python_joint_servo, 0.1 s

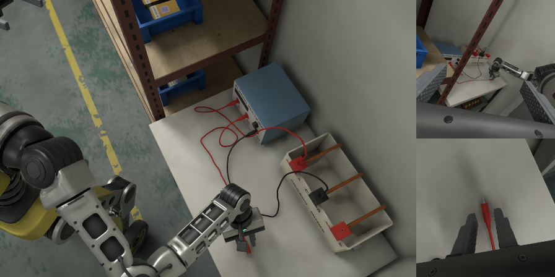R joints -50 52 42 98 -142 90 121, 126 -646 34, -29 -37 -88, -69 72 -7, 26. L joints 23 37 0 132 -67 67 -10, 330 85 395, 8 -99 -7, -94 -9 32, 110. Torso joints 407. Base. Camera 5 -599 1027, 34 18 -92, 45 -89 -1
right.servo_j([-0.881, 0.900, 0.739, 1.705, -2.471, 1.572, 2.114])
right.gripper.move(0.026)
left.servo_j([0.407, 0.643, -0.007, 2.308, -1.177, 1.174, -0.168])
left.gripper.move(0.110)
torso.move(0.407)
base.move(0.000, 0.000, 0.000)

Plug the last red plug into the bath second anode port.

right.servo_j([-0.869, 0.894, 0.711, 1.666, -2.483, 1.530, 2.105])
